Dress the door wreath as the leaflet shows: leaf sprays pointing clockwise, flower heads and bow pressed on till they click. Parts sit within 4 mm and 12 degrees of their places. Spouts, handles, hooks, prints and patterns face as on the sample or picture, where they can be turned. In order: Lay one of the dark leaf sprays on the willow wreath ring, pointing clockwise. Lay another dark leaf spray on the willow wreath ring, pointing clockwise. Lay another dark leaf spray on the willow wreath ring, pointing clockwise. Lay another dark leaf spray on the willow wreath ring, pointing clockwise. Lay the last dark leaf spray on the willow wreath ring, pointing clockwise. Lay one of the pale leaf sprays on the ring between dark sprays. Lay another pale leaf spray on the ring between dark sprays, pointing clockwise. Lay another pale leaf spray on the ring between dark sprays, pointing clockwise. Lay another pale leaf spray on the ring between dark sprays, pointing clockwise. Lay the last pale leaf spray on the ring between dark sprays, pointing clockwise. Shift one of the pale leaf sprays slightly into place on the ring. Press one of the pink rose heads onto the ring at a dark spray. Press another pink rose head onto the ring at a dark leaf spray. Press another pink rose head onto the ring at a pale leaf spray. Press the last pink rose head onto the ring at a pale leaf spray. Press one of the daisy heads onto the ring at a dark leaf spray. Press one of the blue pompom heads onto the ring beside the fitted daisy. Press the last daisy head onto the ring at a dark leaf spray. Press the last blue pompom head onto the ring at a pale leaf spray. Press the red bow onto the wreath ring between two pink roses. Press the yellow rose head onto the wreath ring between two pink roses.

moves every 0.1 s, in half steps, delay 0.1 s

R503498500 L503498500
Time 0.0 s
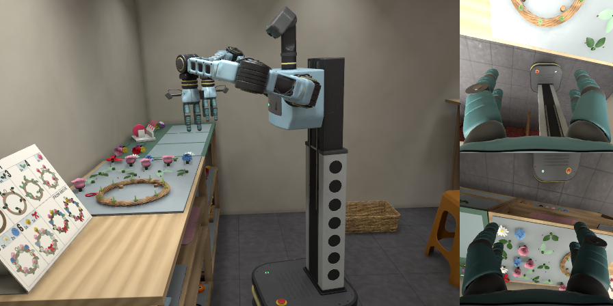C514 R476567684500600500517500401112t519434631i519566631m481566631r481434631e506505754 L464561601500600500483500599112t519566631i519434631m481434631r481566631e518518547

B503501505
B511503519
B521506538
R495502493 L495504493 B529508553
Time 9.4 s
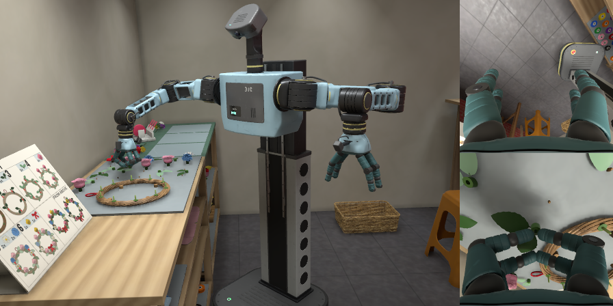C514 R385612642494599491585500448004t519490608i519509609m481505608r481494608e431539707 L582588503500600500432500573112t519566631i519434631m481434631r481566631e629541562

R460488344499564499500
R460496344500564500500
R462498345499564501500e444482340
R463500346499564501500
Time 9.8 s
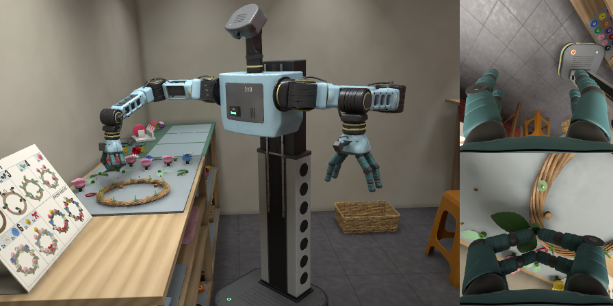C514 R378609617492600494562500421004t519490608i519509609m481505608r481494608e417535686 L581588502500600500432500573112t519566631i519434631m481434631r481566631e629541562

R463498352497564503500
R469498370499556501500
R476498392499546501500
R483500426499532501500
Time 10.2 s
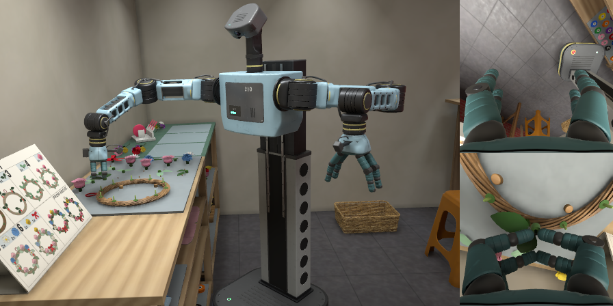C514 R372609593491600498531500405004t519490608i519509609m481505608r481494608e412534659 L581589502500600500432500573112t519566631i519434631m481434631r481566631e629541562

R490500457497520503500
R495500482
hold
R499500501t500504498i500492494
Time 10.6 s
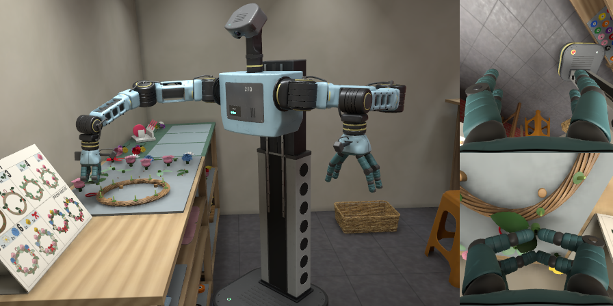C514 R370609582490600499517500401004t519490608i519509609m481505608r481494608e413535648 L582589502500600500432500573112t519566631i519434631m481434631r481566631e629541562

hold
hold
R500500503
R500500503
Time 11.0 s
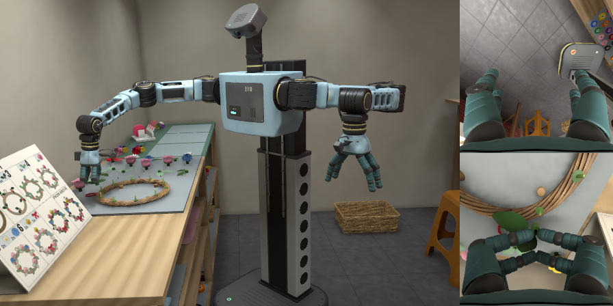C514 R370609582490599498516500401004t519489609i519509609m481505608r481494608e413535648 L582589502500600500432500573112t519566631i519434631m481434631r481566631e629541562

hold
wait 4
R502498504
hold
hold
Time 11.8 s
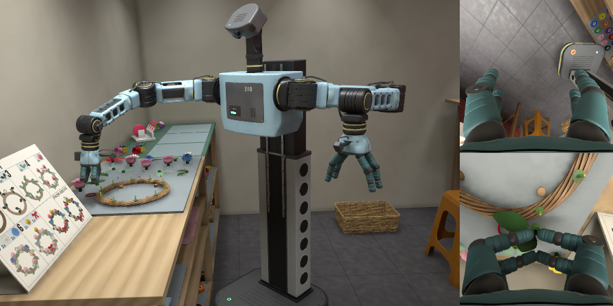C514 R370609582490599498516500401004t519489609i519509609m481505608r481494608e413535648 L582589502500600500432500573112t519566631i519434631m481434631r481566631e629541562

hold
hold
R504506498500498500500
R510514495500496500500
R514522491500494500500
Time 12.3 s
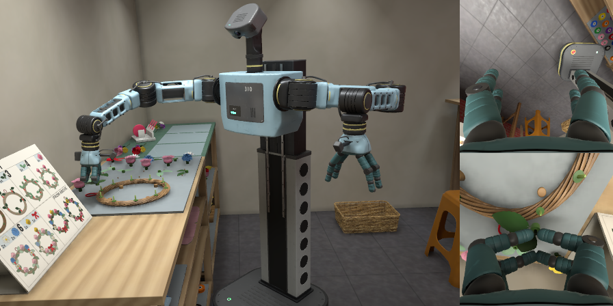C514 R370610582490599498517500401004t519489609i519509609m481505608r481494608e413535648 L582589502500600500432500573112t519566631i519434631m481434631r481566631e629541562

R514526491500494500500
R511526494500494500500
R507524498
R504520501
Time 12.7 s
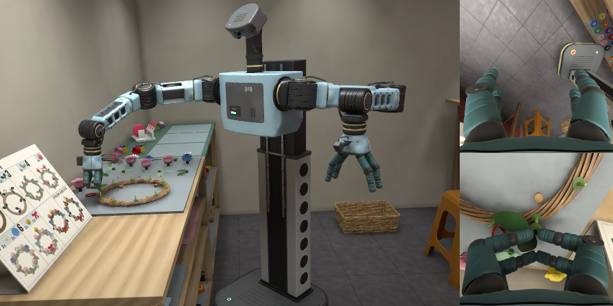C514 R372614581490599498520500402004t519489609i519509609m481505608r481494608e413537646 L582589502500600500432500573112t519566631i519434631m481434631r481566631e629541562

R501520501500500500500
R500520503
R500522503
R500518503
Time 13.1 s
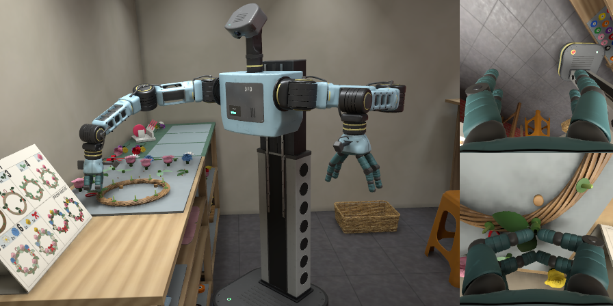C514 R372617581490599498520500402004t519489609i519509609m481505608r481494608e414539646 L582589502500600500432500573112t519566631i519434631m481434631r481566631e629541562

R501514501
R501510501
hold
R500504503
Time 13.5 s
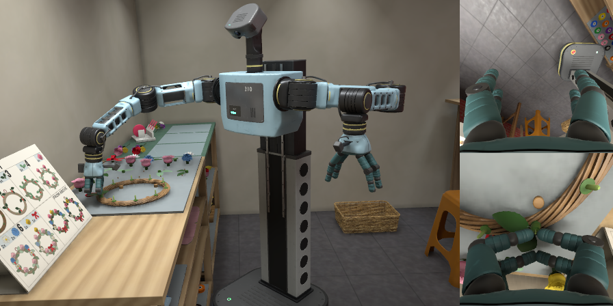C514 R372620581490599498520500402004t519489609i519509609m481505608r481494608e414540645 L582589502500600500432500573112t519566631i519434631m481434631r481566631e629541562

hold
hold
hold
R500498503i500495496m500496497r500504497
R500496503t500501499i500498499m500499499r500501499
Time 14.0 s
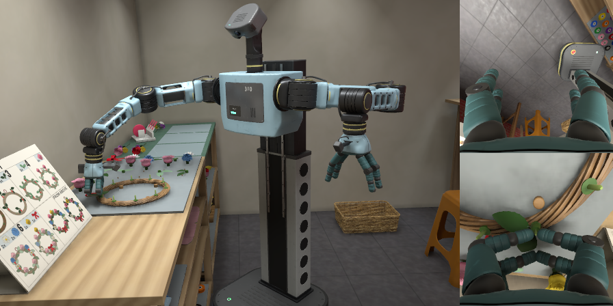C514 R372620581490599498520500402004t519489609i519509609m481505608r481494608e414540645 L582589502500600500432500573112t519566631i519434631m481434631r481566631e629541562

R500492503t500499500i500501500m500501500r500499500
R500486503t500496500i500503500m500503500r500497500
R499470513t500494500i500506500m500505500r500495500
R497454527500502500500t500497500m500507500r500494500
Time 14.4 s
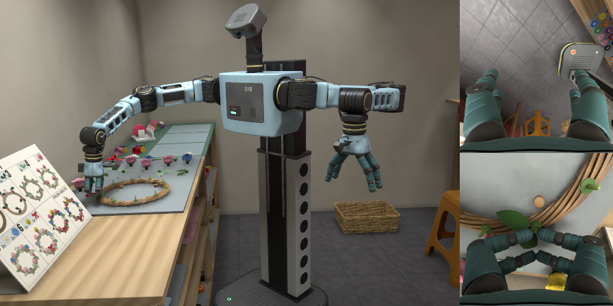C514 R372619581490599498520500402007t519487609i519510609m481507608r481492608e414540645 L582589502500600500432500573112t519566631i519434631m481434631r481566631e629541562

R492446557500504500500m500507500r500494500
R485450591500508500500m500505501r500496501
R479466626500510500500
R476482650499512499500
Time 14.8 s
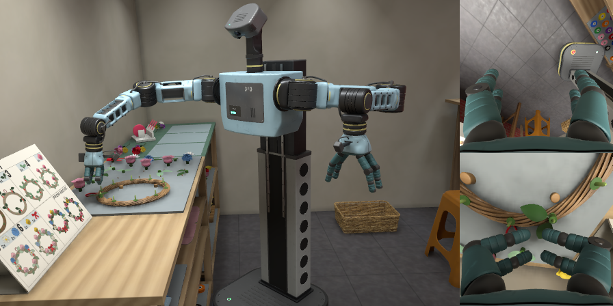C514 R370611590489599498518500402014t519485609i519515609m481514609r481486608e412536654 L582589502500600500432500573112t519566631i519434631m481434631r481566631e629541562

R475494666501512499500
R476498671501512499500
R474500673501512499500
R474500673500514500500
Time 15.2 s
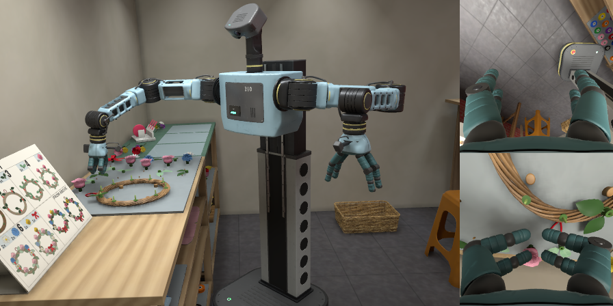C514 R366610617489599499511500401014t519485609i519515609m481515609r481486609e414534675 L581589502500600500432500573112t519566631i519434631m481434631r481566631e629541562

R474500670500514500500
R474500670501514499500
R475500669501512499500
R475500666503512500500
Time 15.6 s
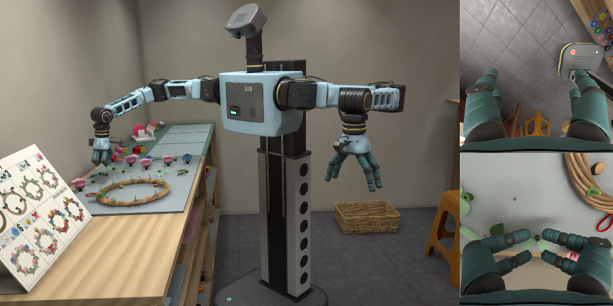C514 R361610644490599499504499400014t519485609i519515609m481515609r481486609e421536693 L581588502500600500432500573112t519566631i519434631m481434631r481566631e629541562

R479498647501512501500
R483498624501510501500
R489498584
R494500551
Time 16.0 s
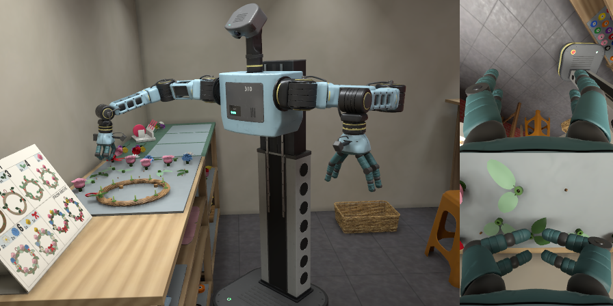C514 R358610668489599500498499400014t519485609i519515609m481515609r481486609e428537704 L581588503500600500432500573112t519566631i519434631m481434631r481566631e629541562

R497498524
hold
R500498503500502500500
hold
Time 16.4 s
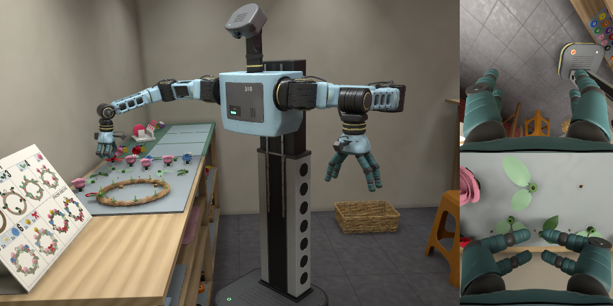C514 R357610672489599500497500400014t519485609i519515609m481515609r481486609e429538706 L581588502500600500432500573112t519566631i519434631m481434631r481566631e629541562

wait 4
R501500499
hold
hold
R503498500
hold
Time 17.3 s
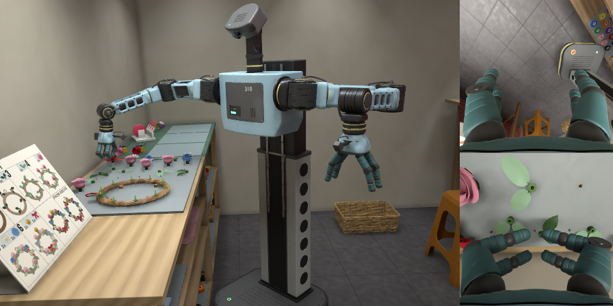C514 R357610672490599500496500400014t519485609i519515609m481515609r481486609e429538705 L581588502500600500432500573112t519566631i519434631m481434631r481566631e629541562

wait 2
B501502496
B506508484
B512516466
B518523450
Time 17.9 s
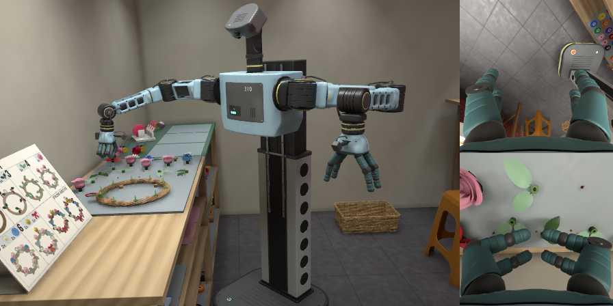C514 R358610674490599500494499400014t519485609i519515609m481515609r481486609e431538706 L579588501500600500433500574112t519566631i519434631m481434631r481566631e628541559

B522528440
R500498494 B525531434
B526532433
B523529438
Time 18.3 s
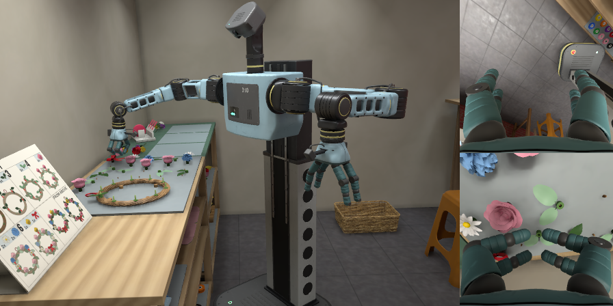C514 R369609688490599502478500402014t519485609i519515609m481515609r481486609e446538708 L558589480500600500447500585112t519566631i519434631m481434631r481566631e615541530

B519524448
B514517463
B507509480
B503505489
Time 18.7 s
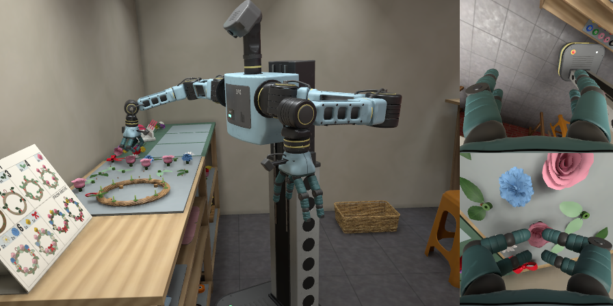C514 R380609699490599504463500407014t519485609i519515609m481515609r481486609e460538707 L535589464500600500460500592112t519566631i519434631m481434631r481566631e600541505

R503500505500500500500 B503510482
R503500503 B506520466
B509530450
B512536439
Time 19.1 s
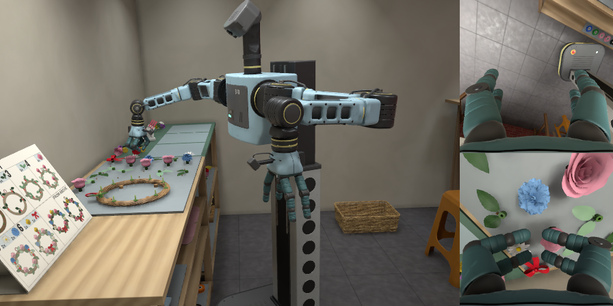C514 R387610705491599504457499410014t519485609i519515609m481515609r481486609e467538706 L527588461500600499466501594112t519566631i519434631m481434631r481566631e594541496

B513539433
B513538433
B512535439
B510528450
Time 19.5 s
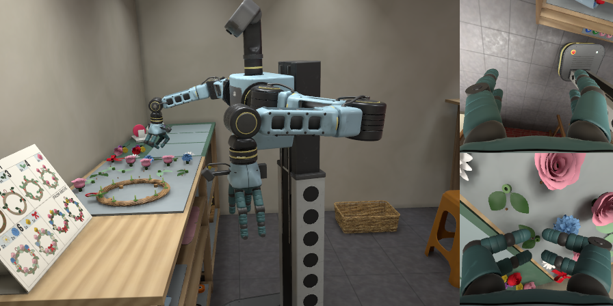C514 R410609712491599506441500419014t519485609i519515609m481515609r481486609e489538700 L502589446500600500484500599112t519566631i519434631m481434631r481566631e574541470

B507520466
B503509484
hold
hold
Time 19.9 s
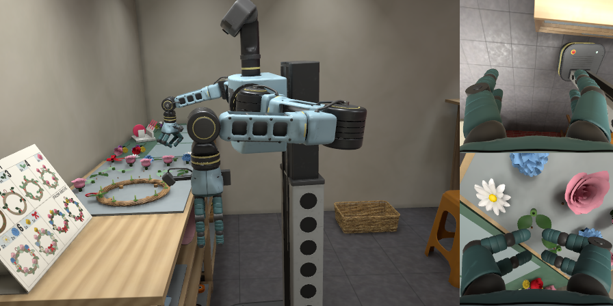C514 R423609715492599507433500426014t519485609i519515609m481515609r481486609e500538695 L485589440500600500495500600112t519566631i519434631m481434631r481566631e560541456

hold
hold
hold
hold
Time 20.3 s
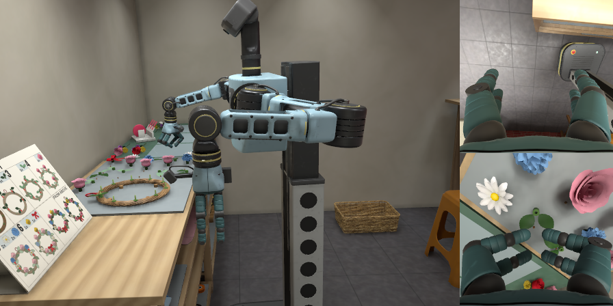C514 R424610716492599507433500426014t519485609i519515609m481515609r481486609e500538695 L486588442500600500495500600112t519566631i519434631m481434631r481566631e561541457

hold
hold
R501508501
R501516499
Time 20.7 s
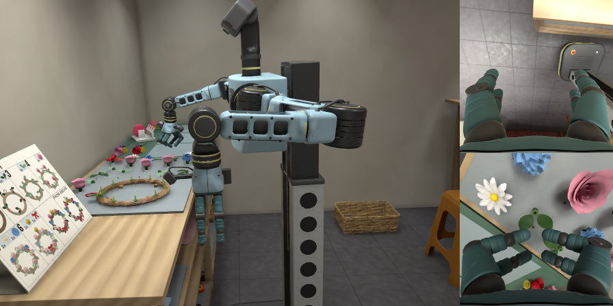C514 R424610716492599507433500426014t519485609i519515609m481515609r481486609e500538695 L486588442500600500495500600112t519566631i519434631m481434631r481566631e561541457

R501524499
R501524499
R500520500
R503512500
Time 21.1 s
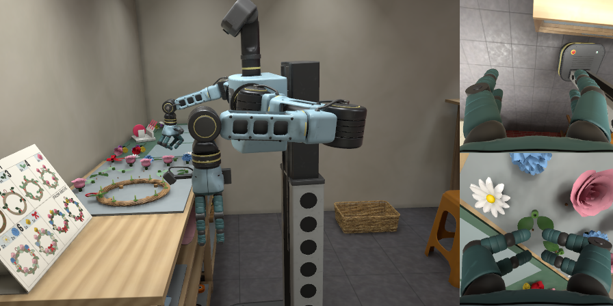C514 R423613716492599507433500426014t519485609i519515609m481515609r481486609e499538695 L486588441500600500495500600112t519566631i519434631m481434631r481566631e561541457

R503506500
R503502500
hold
hold
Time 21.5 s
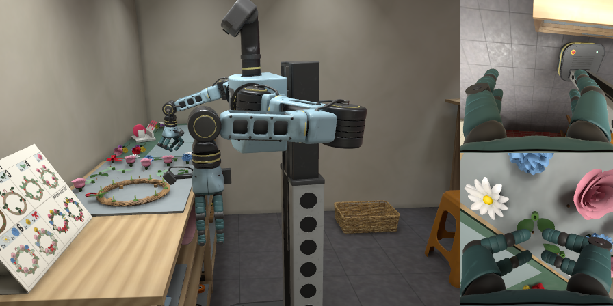C514 R424615716492599507433500426014t519485609i519515609m481515609r481486609e499538695 L486588441500600500495500600112t519566631i519434631m481434631r481566631e561541457

hold
R503512500
R504524498
R506538500
R504544501
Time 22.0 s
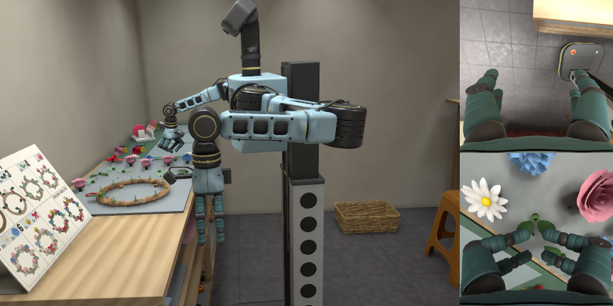C514 R424617716492599507433500426014t519485609i519515609m481515609r481486609e499538695 L486588441500600500495500600112t519566631i519434631m481434631r481566631e561541457

R503542500
R503536500
R501524499
R501516499t500505500i500495500m500495500r500505500
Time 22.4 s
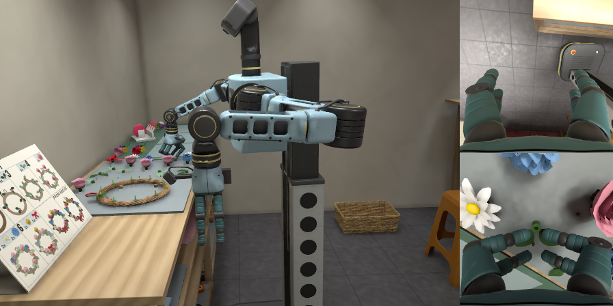C514 R424624716492599507433500426014t519485609i519515609m481515609r481486609e497539694 L486588442500600500495500600112t519566631i519434631m481434631r481566631e561541457

R501510499
Rt500505500i500495500m500495500
Rt500501500i500499500m500495500r500505500
Rt500499500m500495500r500505500
